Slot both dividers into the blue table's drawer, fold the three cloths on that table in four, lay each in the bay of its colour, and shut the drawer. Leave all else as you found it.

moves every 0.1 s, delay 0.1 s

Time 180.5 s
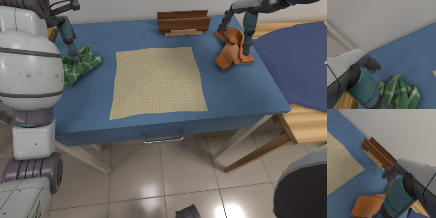C559 R564592378500600500461501592119t521486652i530630654m506630655e656492287 L415601380500600500539500408119t521513652i530370654m506370654e412619269 E476559

hold
L500494500e493495502
L500484500e483486504
L499475500e476479507
L500474500e474476507
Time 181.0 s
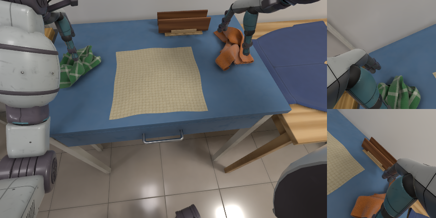C559 R564592378500600499461501592119t521486652i530630654m506630655e656493286 L415597380500600500539501408119t521513652i530370654m506370654e409617270 E476559

L500481500e481482505
L500490500e491491503
hold
hold
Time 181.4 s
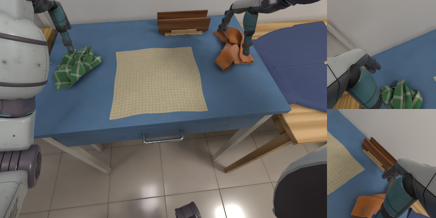C559 R564592378500600499461501592119t521486652i530630654m506630655e656492287 L415590380500600500539500408119t521513652i530370654m506370654e401610272 E476559

hold
B497501499
B490502495
B479504490
B468506485
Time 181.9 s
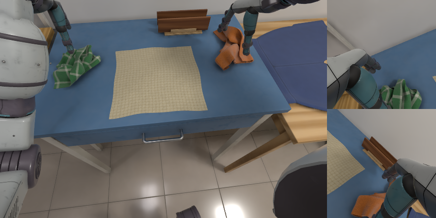C560 R564592377501600499461501592119t521486652i530630654m506630655e656492286 L415590380500600500539500408119t521513652i530370654m506370654e402610271 E476559

B458509481
B449511476
B442513473
B437514470
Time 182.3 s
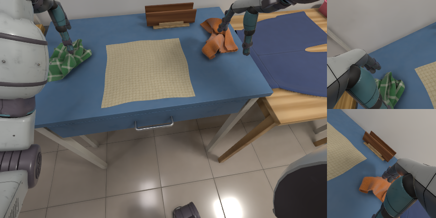C560 R564592377500600499461501592119t521486652i530630654m506630655e658492281 L415590380500600500539500408119t521513652i530370654m506370654e403610270 E476559

B433515469
B431515467
B430515467
B431515467
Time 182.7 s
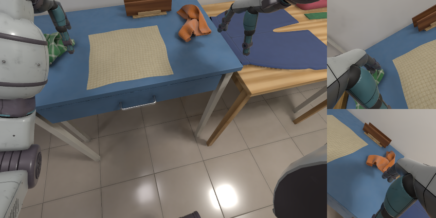C559 R564592378500600499461501592119t521486652i530630654m506630655e656492286 L415590380500600500539500408119t521513652i530370654m506370654e401610272 E476559

B433515469
B438514471
B444513474
B452511477
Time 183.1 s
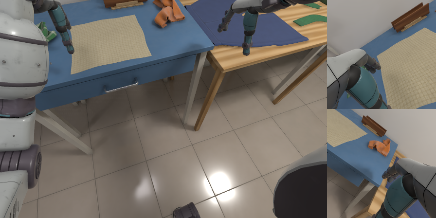C559 R564592378500600500461500592119t521486652i530630654m506630655e656492287 L415590380500600500539500408119t521513652i530370654m506370654e401610273 E476559

B460508481
B470506486
B480504491
hold
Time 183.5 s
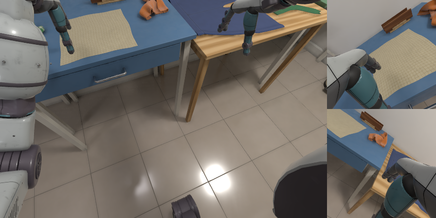C559 R564592378500600500461500592119t521486652i530630654m506630655e656493287 L415590380500600501539501408119t521513652i530370654m506370654e401610273 E476559

hold
hold
hold
hold
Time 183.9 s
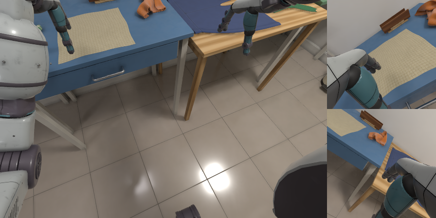C559 R564592378500600500461501592119t521486652i530630654m506630655e656492286 L415590380500600500539500408119t521513652i530370654m506370654e402610272 E476559

hold
hold
hold
hold
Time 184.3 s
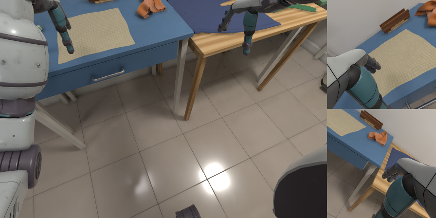C559 R564592378500600500461501592119t521486652i530630654m506630655e656492287 L415590380500600500539500408119t521513652i530370654m506370654e401610272 E476559

hold
hold
E507496
E529483
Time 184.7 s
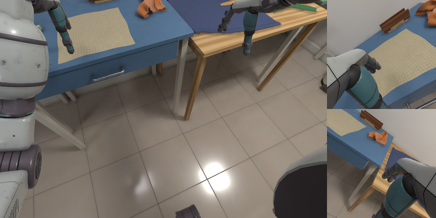C559 R564592378500600499461501592119t521486652i530630654m506630655e656492286 L415590380500600500539500408119t521513652i530370654m506370654e402610272 E476559

E559467
E583453
E587452
E566463
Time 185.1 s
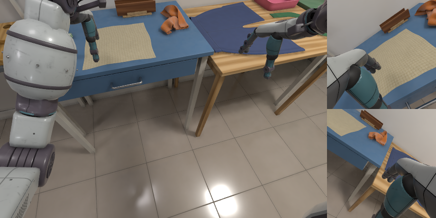C554 R589594362500600499478501598119t521486652i530630654m506630655e663494256 L443592391500600500522500402119t521513652i530370654m506370654e410612287 E487553

hold
hold
hold
hold
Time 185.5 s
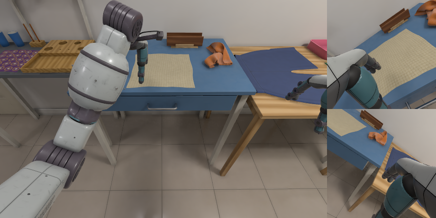C546 R616596337500600499501501600119t521486652i530630654m506630655e664496217 L480594399500600500499500400119t521513652i530370654m506370654e424614305 E500546

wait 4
Li501500500m501500500
Li503500500m502500500
Li503500500m503500500
hold
hold
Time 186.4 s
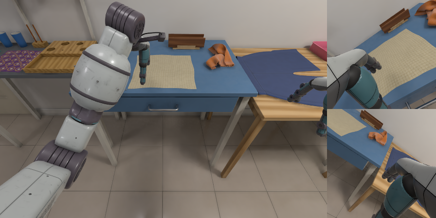C546 R616596337500600499501501600119t521486652i530630654m506630655e664496217 L481594399500600500499500400119t521514652i532371654m508370654e425614305 E500546

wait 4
Ri501500500m501500500
Ri503500500m502500500
Ri503500500m503500500
hold
hold
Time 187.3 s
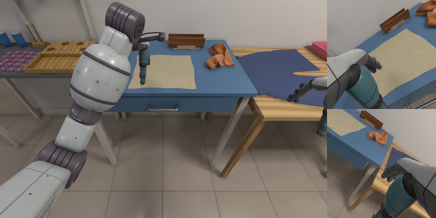C546 R616596337500600499501501600119t521486652i533629654m508630655e664496217 L481594399500600500499500400119t521514652i533371654m509370654e425614305 E500546

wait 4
R501500500
R502500501
R502499501501501501500e502506497
R503499502e504510495
R504499502501501501500e504511495
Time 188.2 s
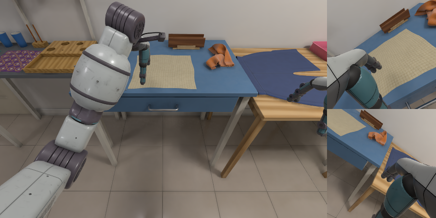C546 R617596337500600500502500600119t521486652i533629654m509630655e664497216 L481594399500600500499500400119t521514652i533371654m509370654e425614305 E500546

R505499503501502501500e504511496
R505499504501502501500e505513495
R506498504501502501500e505515495
R506499504502502501500e505517494
